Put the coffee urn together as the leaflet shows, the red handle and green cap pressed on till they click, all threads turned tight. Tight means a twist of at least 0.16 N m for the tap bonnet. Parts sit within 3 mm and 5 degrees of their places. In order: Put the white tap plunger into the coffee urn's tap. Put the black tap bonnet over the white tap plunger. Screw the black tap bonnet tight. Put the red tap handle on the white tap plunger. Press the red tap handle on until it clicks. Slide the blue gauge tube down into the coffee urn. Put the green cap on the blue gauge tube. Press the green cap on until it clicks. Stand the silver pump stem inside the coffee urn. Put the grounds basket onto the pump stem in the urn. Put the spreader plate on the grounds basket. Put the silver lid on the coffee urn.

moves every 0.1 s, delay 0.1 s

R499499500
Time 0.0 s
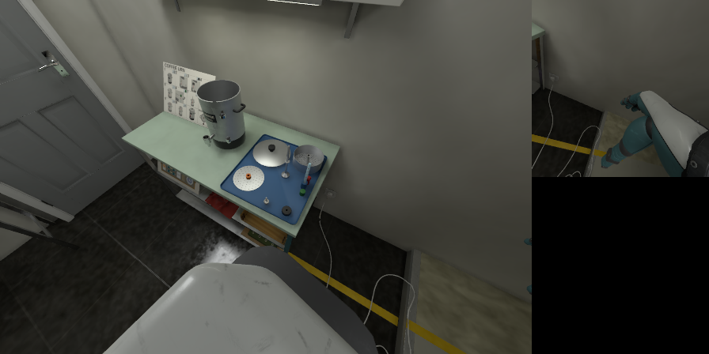C554 R640604267500600500566500575096t515488623i521606624m504606625r487607622l472604602e607514180 E541553

Rm500498500
R499498501i498500500m500481499r500489501l500498501
Ri496500500m500456485r500458494l502476507
Ri495500500m502446462r502437467l506446496
Rm502461457r503451448l507440468
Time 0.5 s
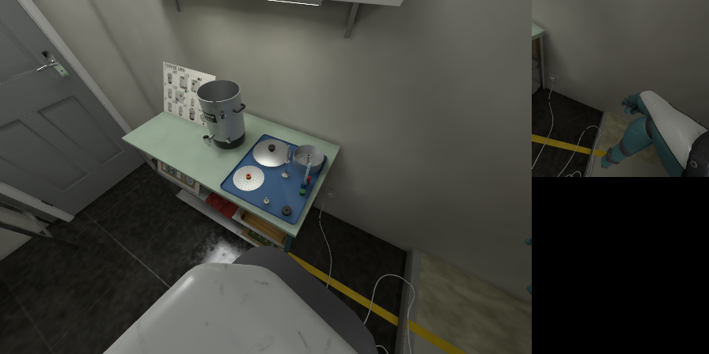C554 R640604267500600500566500575091t515488623i519605624m504582622r487588622l472596606e607514180 E541553

Ri498500500m502484471l505464455
Rl501491466
Rm500499494l500501485
Rt500501500i500499500m500500495r500501495l500501494
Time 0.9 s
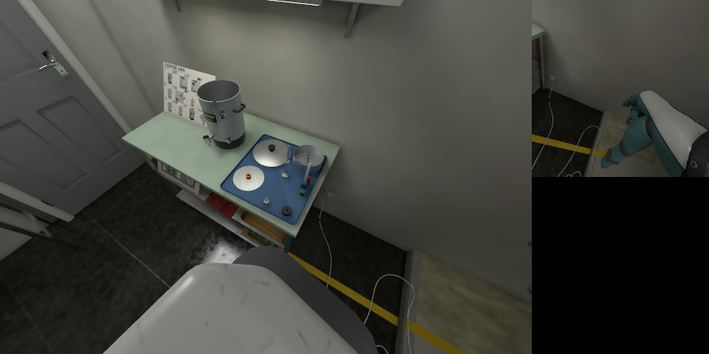C554 R640604267500600500566500575071t515488623i515605624m506544579r490539571l479538565e607514180 E541553

R503500500500498498500t500512501i500489501
R510502499501495496500t500515501i500487501
R521504497503491494500t500514501i500485501
R531507494504488492500t500513500i500486500
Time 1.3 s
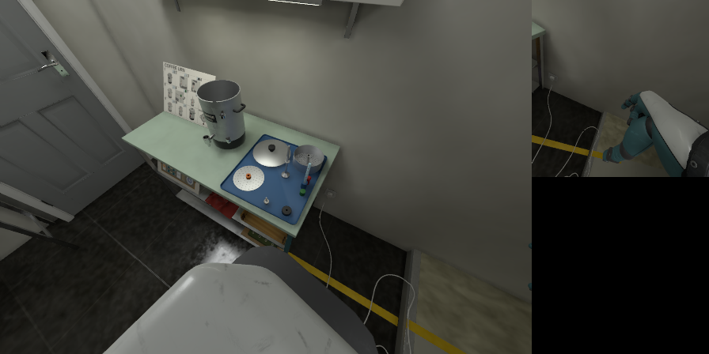C554 R641604267501600500565499576060t515495624i515597625m506544574r490540566l479539560e608515179 E541553

R539509490505486491500t500513500i500487500
R542510486507485489500t500513500i500488500
R540508482509486490500t500511500i500488500
R536506479510488491500t500509500i500488500
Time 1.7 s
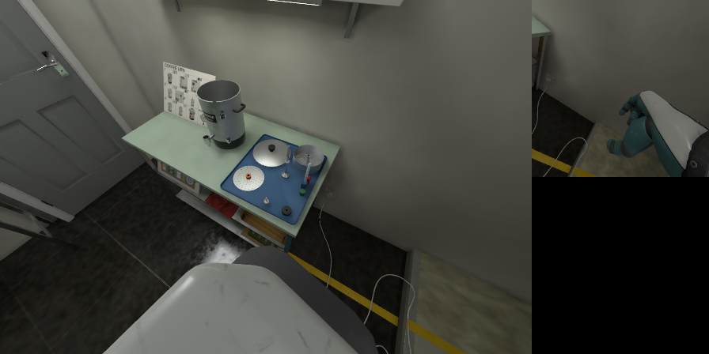C554 R656608264512599508548487586031t515514624i515578625m506544574r490540566l479539560e610526173 E541553

R531501478512491495500t500509500i500490500
R524500477512494499500t500509500i500495500
R520497477512497504500t500504499i500495499e496523485
R517494475510499508500t502520494i503478493m500500498r500501498l500500498
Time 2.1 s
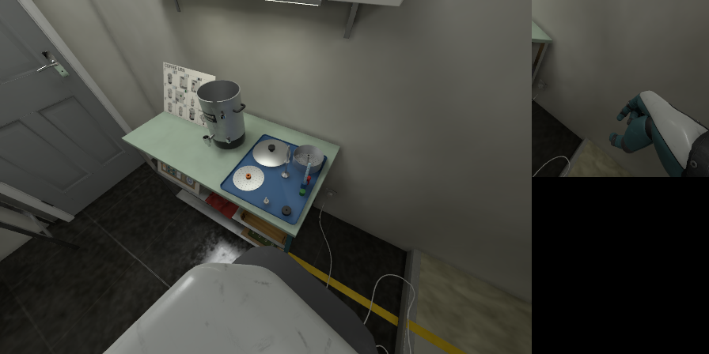C554 R669610257518595525535471589013t515526625i516565625m506543574r490540566l479539560e609538165 E541553

R516496473506502512500t501508498i501492498m500500499r500500499l501500500
R517494472503504513500t502520493i503483493m500500498r500500498l500500498
R519494470499506512500t499491503i498512504m500500502r500500501l500500501
R521495469496507511500m500500502
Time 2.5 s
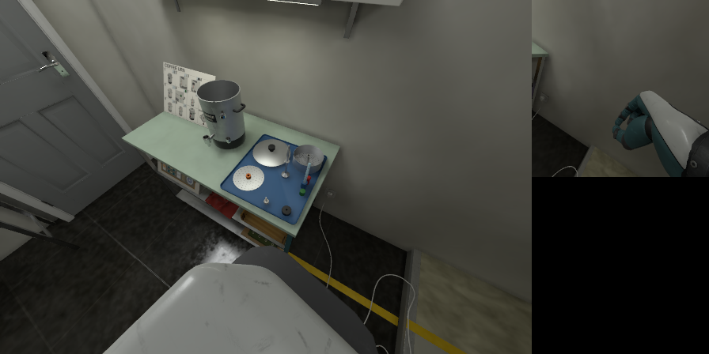C554 R675609248508594534539466586000t516538621i517552622m506543573r490540565l479539559e608542163 E541553

R523495467492508509500t499490503
R525495466490509507500
R527495464488509504500
R527494464487509502500
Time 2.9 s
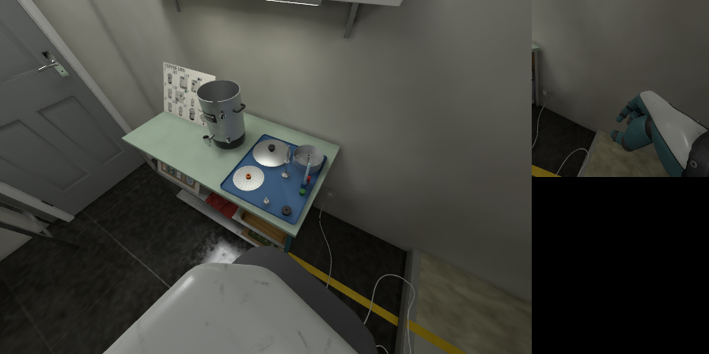C554 R685608234497597526553480583008t515530624i516563626m506544575r490540566l479539559e609540166 E541553

R526493466486509500500
R524492469486508499500
R520492474488506498500
R515492480491505498500
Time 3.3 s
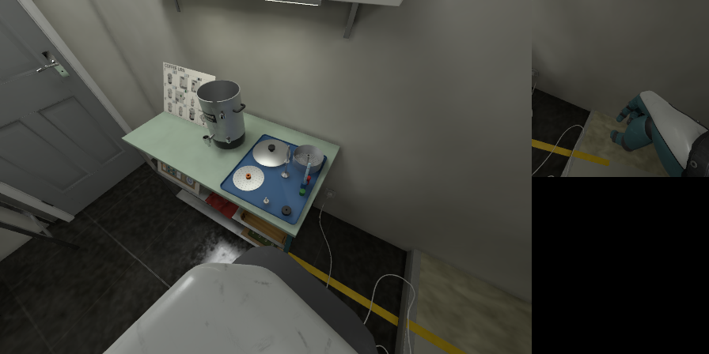C554 R696606220498600509562494578009t515529624i516563626m506544575r490540566l479539559e611537171 E541553

R509494487494503498500
hold
hold
R497498500
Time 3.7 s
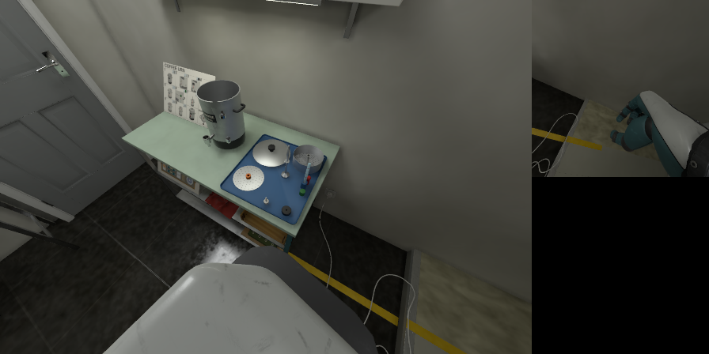C554 R701605214500600501566500575009t515529624i516563626m506544575r490540566l479539559e612537174 E541553

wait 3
R496497500
R495496500
R495496500
hold
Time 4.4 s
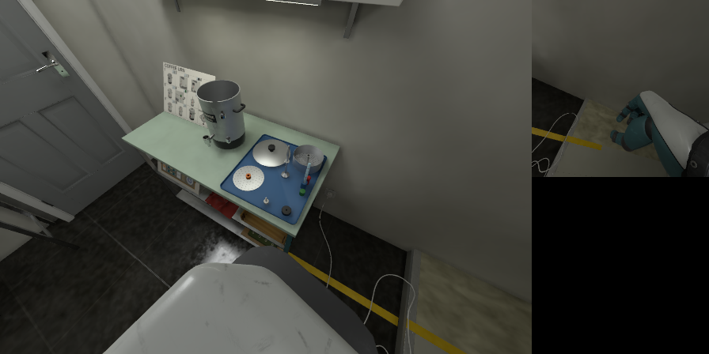C554 R700605214500600500566500575009t515529624i516563626m506544575r490540566l479539559e612536173 E541553

hold
hold
R493492504
R488484508
R482474513
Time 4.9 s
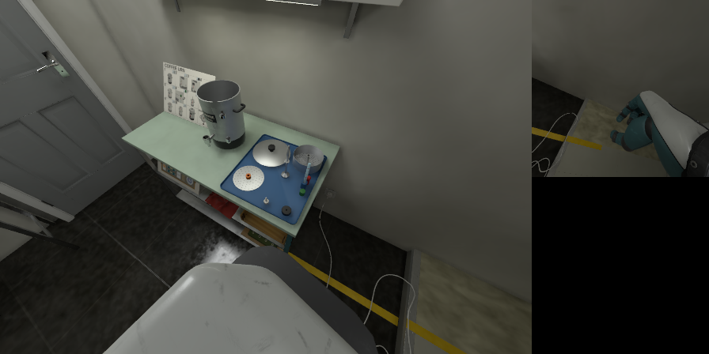C554 R700604214500600500566500575009t515529624i516563626m506544575r490540566l479539559e612536172 E541553

R479469516
R477467517
R479469517
R483475513
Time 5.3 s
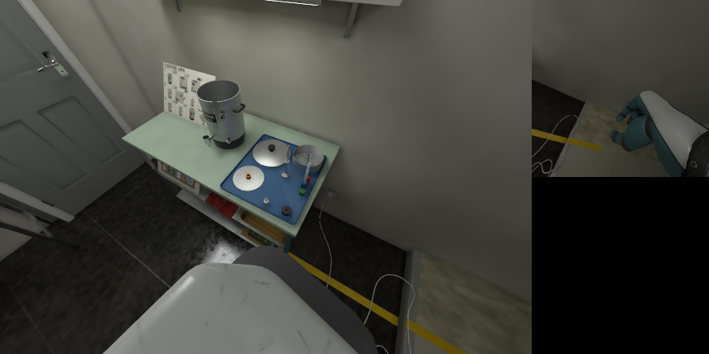C554 R693594220500600500566499575009t515529624i516563626m506544575r490540566l479539559e609532167 E541553

R487482510
R492490505
hold
R498498500
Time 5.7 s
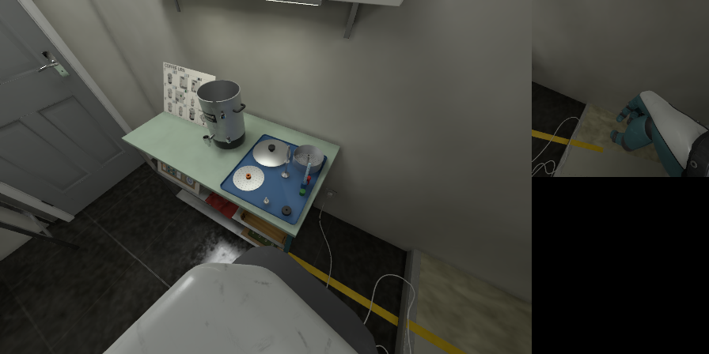C554 R689587224500600500566499575009t515529624i516563626m506544575r490540566l479539559e607530165 E541553

hold
hold
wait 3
R499500501501500499500
R500502501502499498500
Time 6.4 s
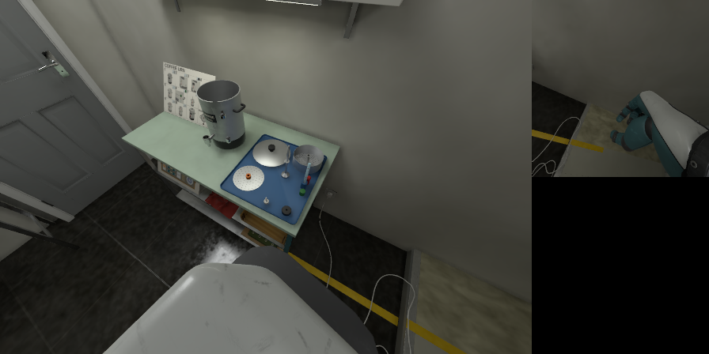C554 R689587224500600500566500575009t515529624i516563626m506544575r490540566l479539559e607530165 E541553

R501504501503499497500
R502505501505499495500
R503507502507499493500
R503508503508498492500
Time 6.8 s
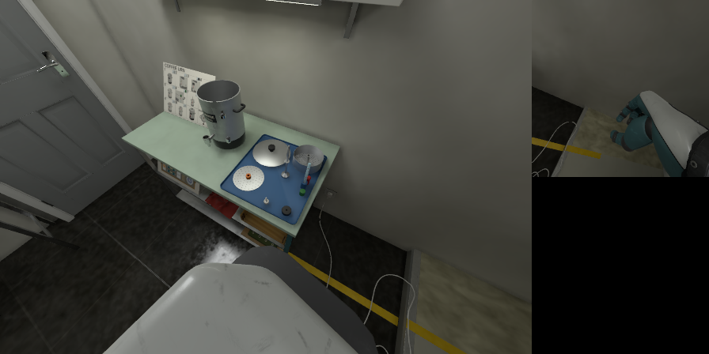C554 R690589225505600506565493576009t515529624i516563626m506544575r490540566l479539559e607533163 E541553

R504510504508498491500
R505510504509499490500
R505511505511500489500
R506512505511502488500
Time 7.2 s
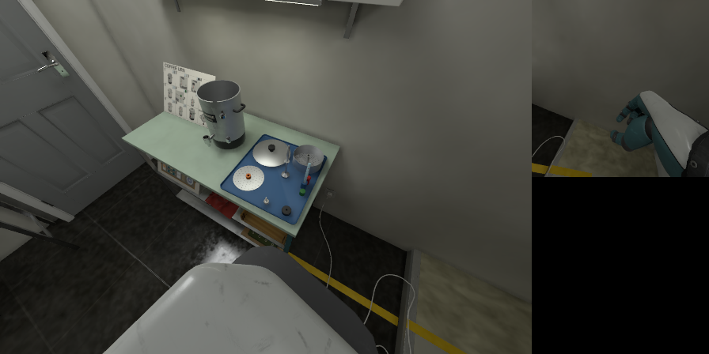C554 R693593227516597517561477575009t515529624i516563626m506544575r490540566l479539559e606541159 E541553

R505513505511503487500
R505513506511504486500
R504513507511506486500e490546492
R504514506511508486500e490546496
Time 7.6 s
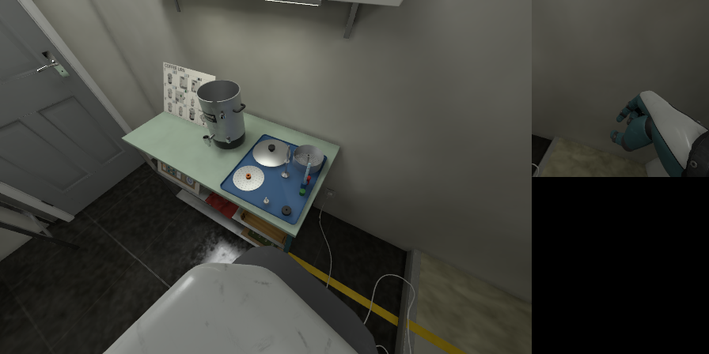C553 R697598229533589530558456568009t515529624i516563626m506544575r490540566l479539559e603556155 E541553

R503514506510510487500
R502516506509512488500
R500516507508514489500
R498518507507515491500e484557512
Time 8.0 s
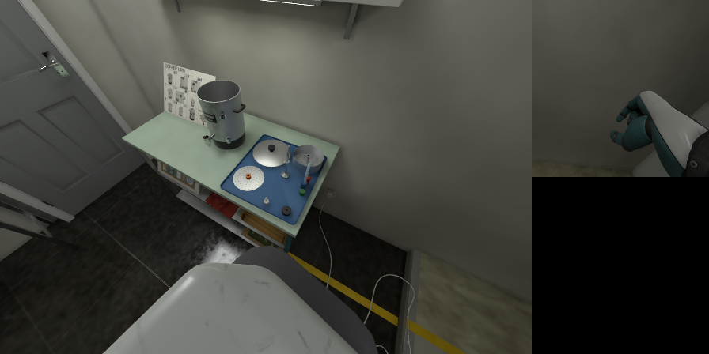C553 R700605232552578535558438553009t515529624i516563626m506544575r490540566l479539559e599573154 E541553

R496519508505516493500
R493523509504517496500
R489524511502518498500
R485525512501517501500
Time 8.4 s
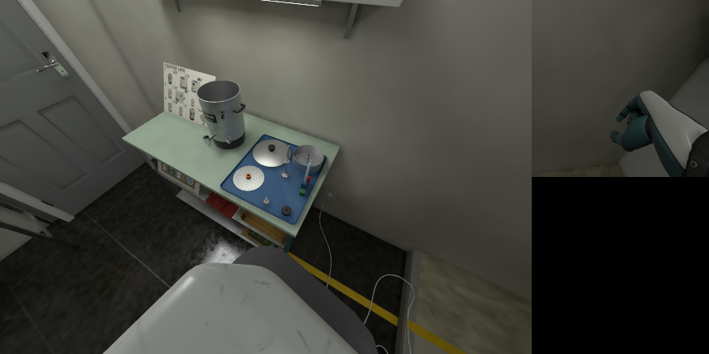C553 R699613234564572528562430536009t515529624i516563626m506544575r490540566l479539559e593593159 E541553

R481526515500516504500
R477527517499515508500
R473528520499513510500
R469527522498511512500
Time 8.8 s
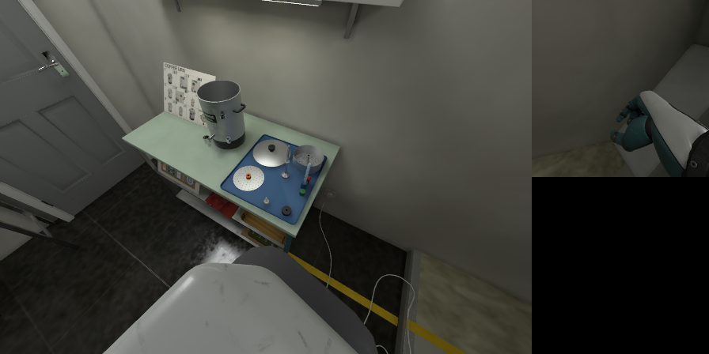C554 R693622238565575516571434523009t515529624i516563626m506544575r490540566l479539559e585611171 E541553

R466526525497509514500
R463523528496507516500
R460521531496504517500
R458518532497501517500
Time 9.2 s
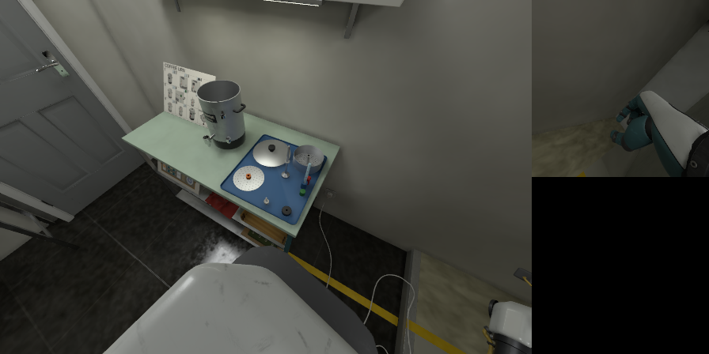C554 R678634248549587504586451515009t515529624i516563626m506544575r490540566l479539559e577623187 E541553

R457514532497499517500
R457511532497497516500
R457508532497496516500
R458505530498495515500
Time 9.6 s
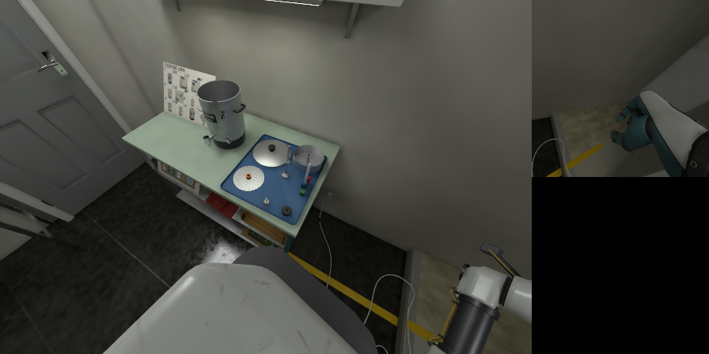C554 R661641260529596501594471518009t515529624i516563626m506544575r490540566l479539559e568628203 E541553

R461501528498494514500
R464500525499493513500
R467498523499493511500
R470497519499493509500
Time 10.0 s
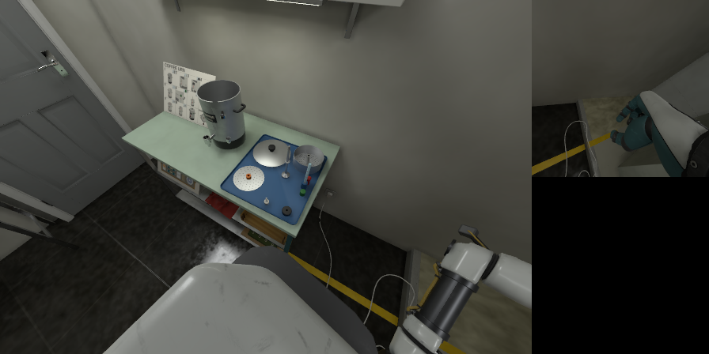C554 R646642270512599501596488526009t515529624i516563626m506544575r490540566l479539559e562630215 E541553

R475496516499494508500
R480496512499495507500
R485497509500497505500
R489497506500498503500
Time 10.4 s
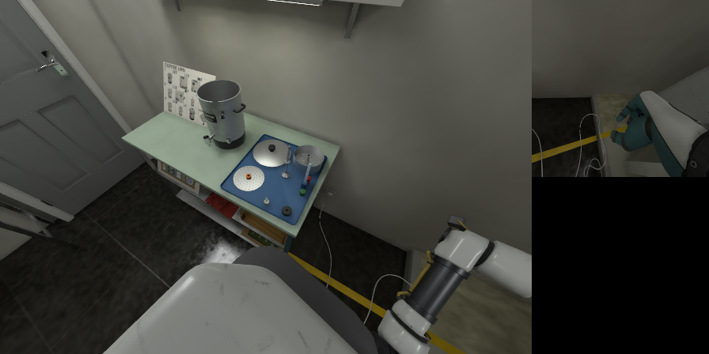C554 R637641276502600500594498533009t515529624i516563626m506544575r490540566l479539559e558630223 E541553

hold
hold
R499498501
hold
hold
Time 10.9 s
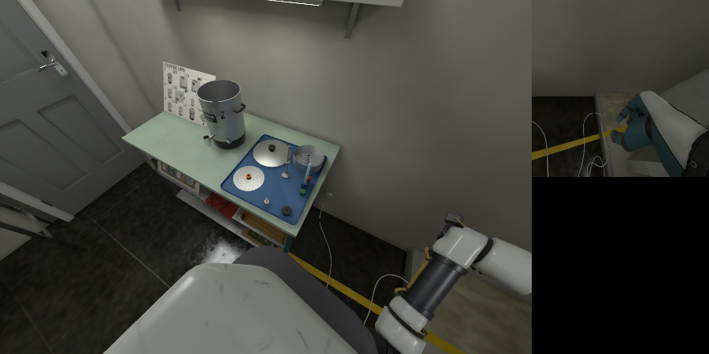C554 R635641277500600500594500534009t515529624i516563626m506544575r490540566l479539559e557629225 E541553

hold
hold
R500499500
hold
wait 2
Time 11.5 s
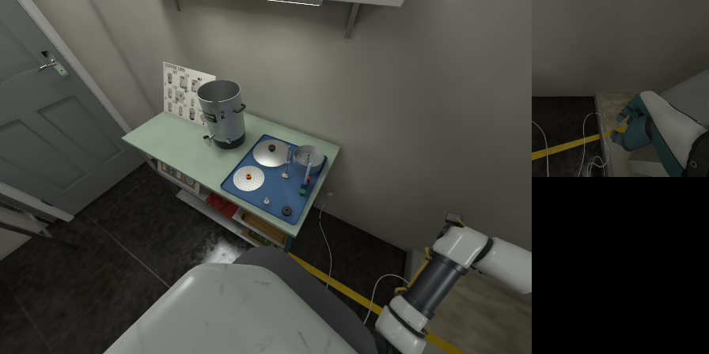C554 R635641277500600500594500534009t515529624i516563626m506544575r490540566l479539559e557629225 E541553

R499498500
B499503502
B499507504
B498513507
B497519510
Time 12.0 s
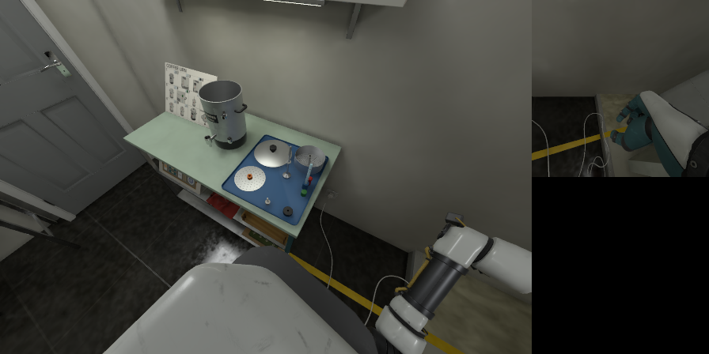C554 R635641277500600500594500534009t515529624i516563626m506544575r490540566l479539559e557629225 E541553

B495524513
B494529516
B494533518
B493537521
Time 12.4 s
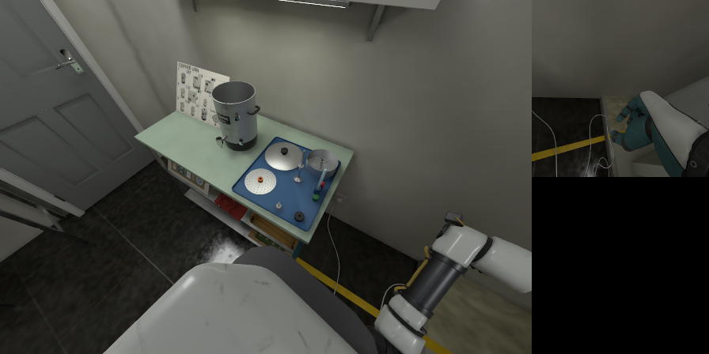C554 R635641277500600500594500534009t515529624i516563626m506544575r490540566l479539559e556629225 E541553

B492542524
B491545526
B490550528
B489553529
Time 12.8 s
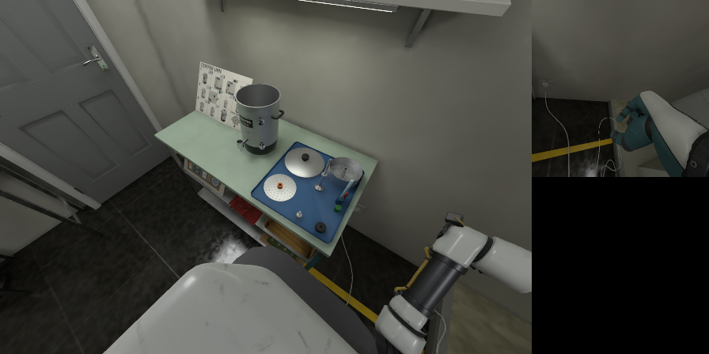C554 R635641277500600500594500534009t515529624i516563626m506544575r490540566l479539559e558629223 E541553

B488557531
B488558533
B487561535
B487563535
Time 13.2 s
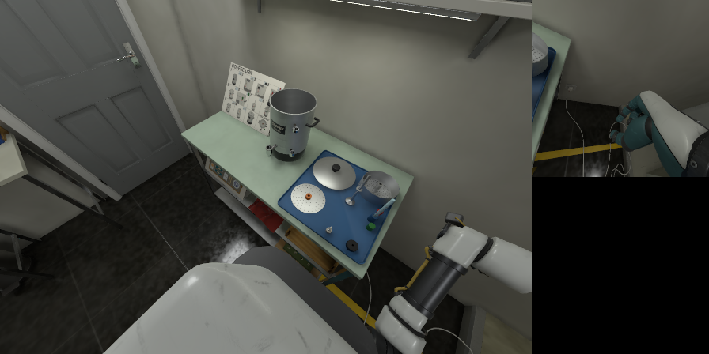C554 R635641277500600500594500534009t515529624i516563626m506544575r490540566l479539559e559629222 E541553

B486565536
B486566537
B486566537
B486566537
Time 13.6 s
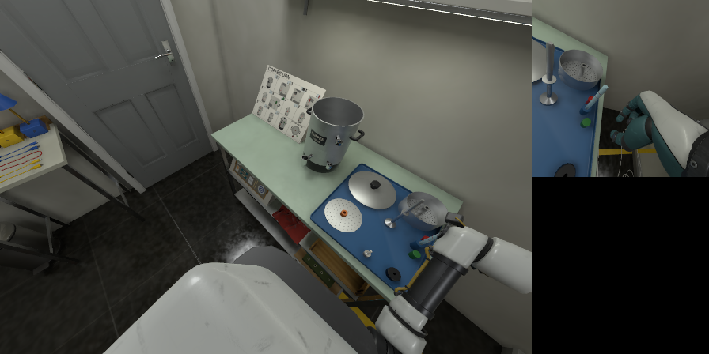C554 R635641277500600500594500534009t515529624i516563626m506544575r490540566l479539559e560629222 E541553

B486567538
B486567537
B486565536
B486563535
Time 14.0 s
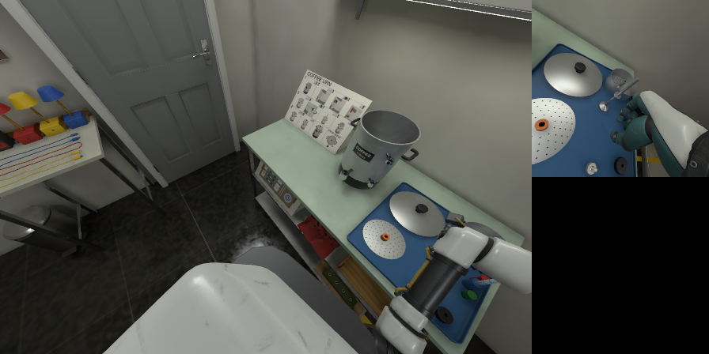C554 R635641277500600500594500534009t515529624i516563626m506544575r490540566l479539559e560629222 E541553

B487561535
B488559533
B488558532
B489554530
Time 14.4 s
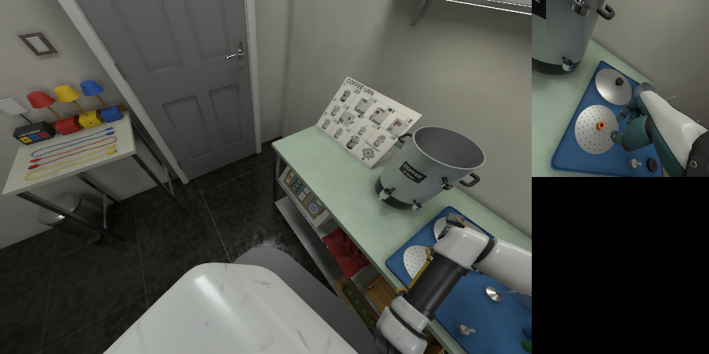C554 R635641277500600500594500534009t515529624i516563626m506544575r490540566l479539559e560629222 E541553

B490551529
B491547526
B491544524
B492539522
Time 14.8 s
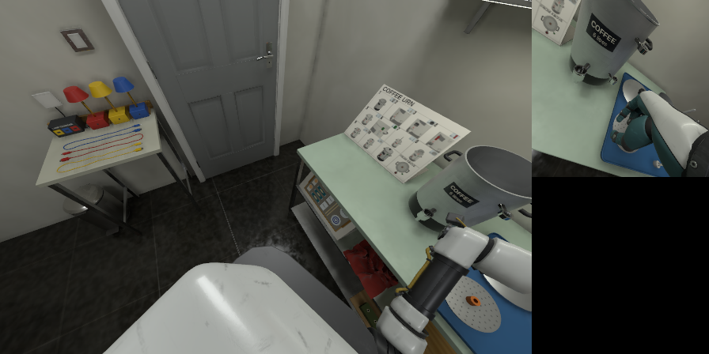C554 R636641277500600500594500534009t515529624i516563626m506544575r490540566l479539559e558629224 E541553

B493534520
B494530517
B495525514
B496521512
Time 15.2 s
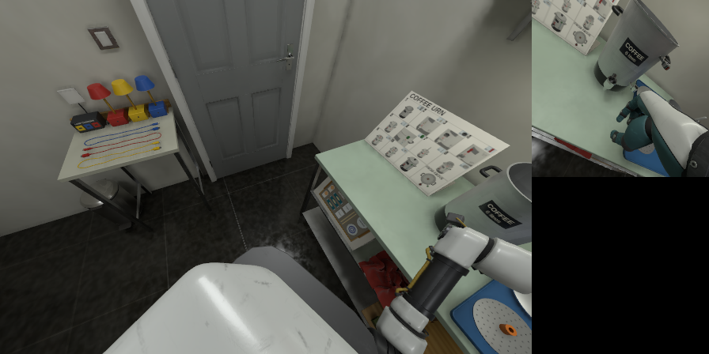C554 R636641277500600500594500534009t515529624i516563626m506544575r490540566l479539559e559629223 E541553

B497515509
B498510505
hold
hold
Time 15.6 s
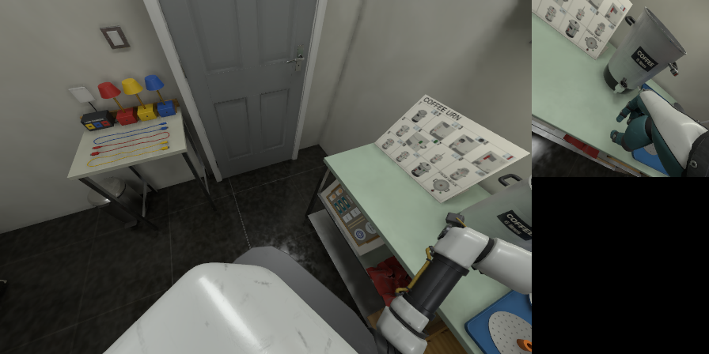C554 R636641277500600500594500534009t515529624i516563626m506544575r490540566l479539559e558629224 E541553

hold
E496499
E480496
E454490
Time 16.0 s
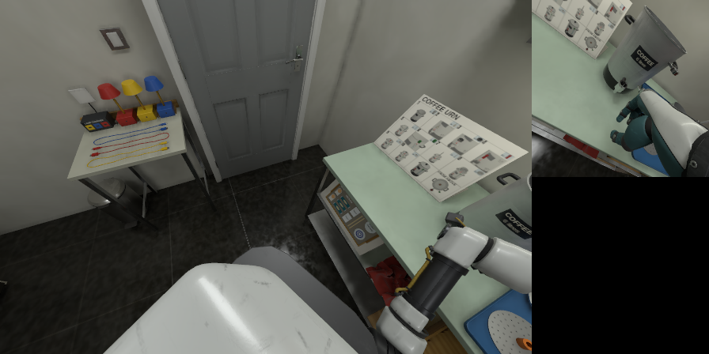C553 R635641278500600500594500535009t515529624i516563626m506544575r490540566l479539559e557629225 E541553

E422484
E391477
E364471
E345467
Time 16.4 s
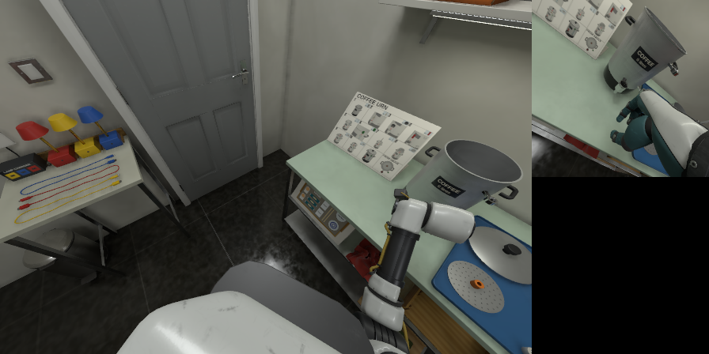C550 R613642317500600500578500563009t515529624i516563626m506544575r490540566l479539559e556631242 E522549

E336465
E335466
E343467
E360471
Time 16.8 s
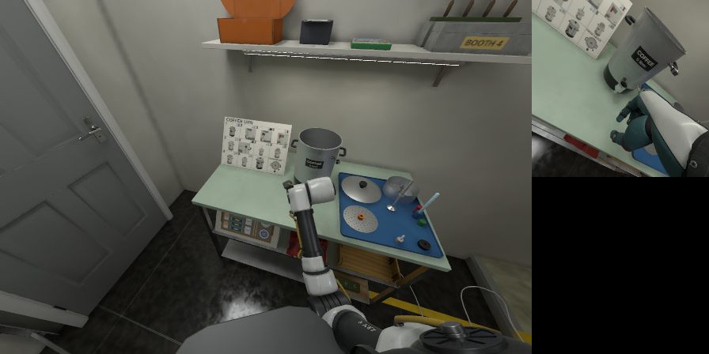C543 R545645363500600500530500595009t515529624i516563626m506544575r490540566l479539559e539633269 E489542

E386476
E418483
E452490
hold
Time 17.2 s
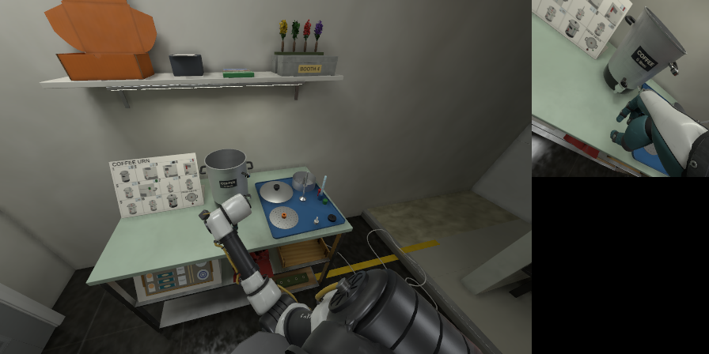C536 R467648365500600500475500597009t515529624i516563626m506544575r490540566l479539559e511636282 E457535

hold
hold
hold
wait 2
R511499504500498500500
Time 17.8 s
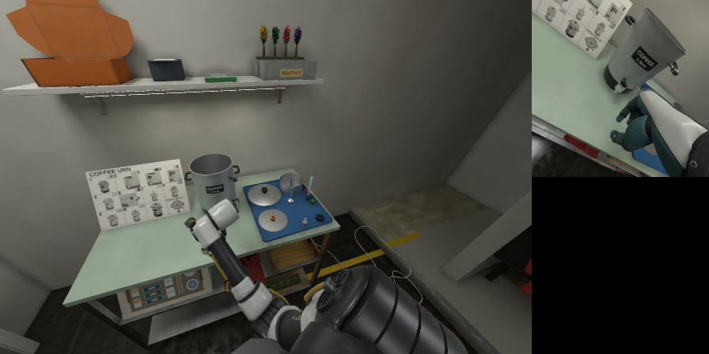C535 R460648363500600500470500595009t515529624i516563626m506544575r490540566l479539559e509636282 E454535

R523500510500495500500
R538503518500490500500
R547507523500487500500
R553510527501484500500
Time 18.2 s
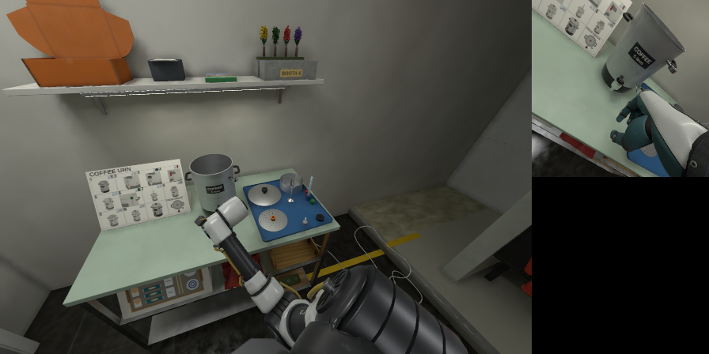C535 R467649366500600500464500593009t515529624i516563626m506544575r490540566l479539559e520637288 E454535

R553512528501483500500
R552513528500482500500
R551514528499481500500
R551514529500480501500
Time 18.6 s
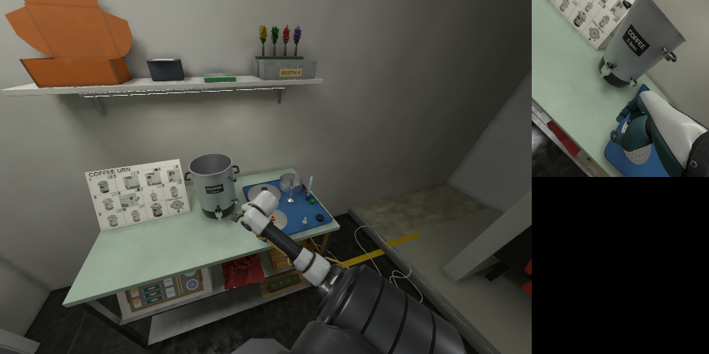C535 R487654377501600500445500583009t515529624i516563626m506544575r490540566l479539559e555626302 E454535

R552514529500480501500
R553513528500481501500
R555511527500483500500
R556510524500486500500
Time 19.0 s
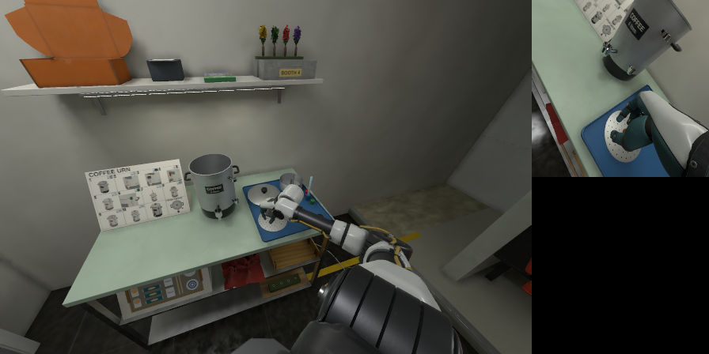C535 R506660388500600500425500566009t515529624i516563626m506544575r490540566l479539559e577602312 E454535

R557509521500489500500
R557509518500491500500
R559508517500492500500
R557508515500493500500
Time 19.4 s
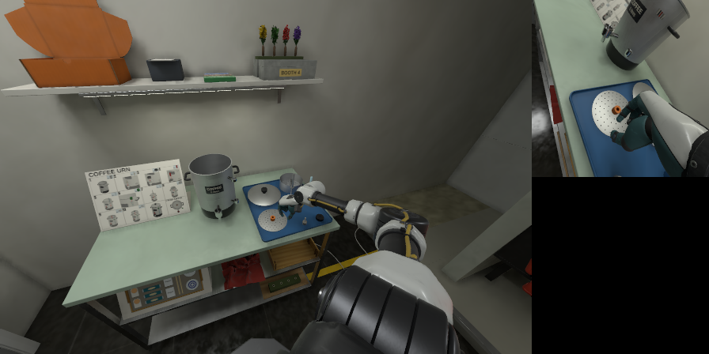C535 R528664397501600500415501553009t515529624i516563626m506544575r490540566l479539559e581588317 E454535

R552507512500494500500
R541507508500496500500
R528506505
R514504501500499500500
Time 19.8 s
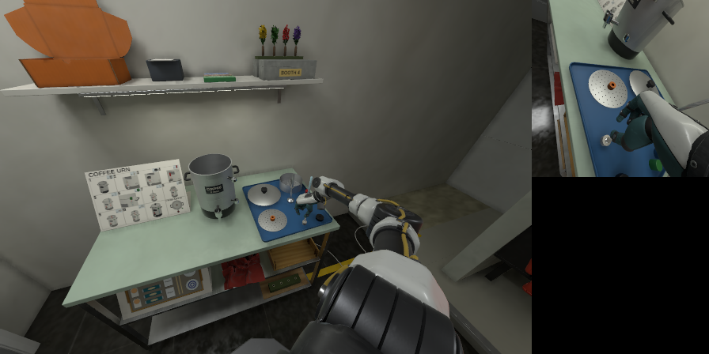C535 R548668403500600500412500547009t515529624i516563626m506544575r490540566l479539559e578589320 E454535

hold
hold
hold
hold
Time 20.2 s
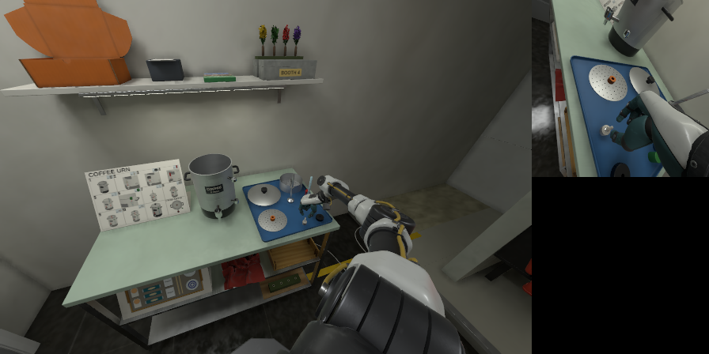C535 R552669404500600500411500546009t515529624i516563626m506544575r490540566l479539559e576591320 E454535

hold
R498497497
hold
hold
hold
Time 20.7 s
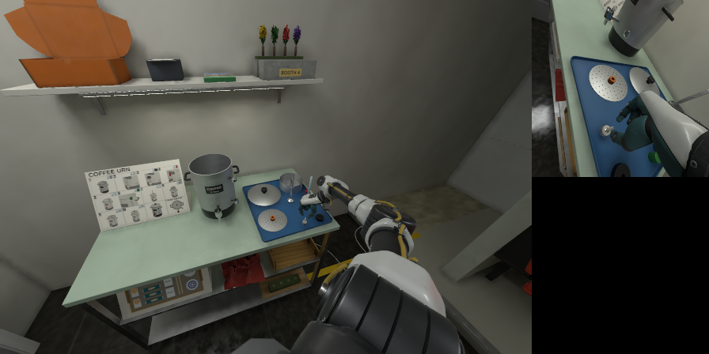C535 R552669404500600500411500546009t515529624i516563626m506544575r490540566l479539559e576591320 E454535

R500504498
R500510497
R500514497
R500512498
hold
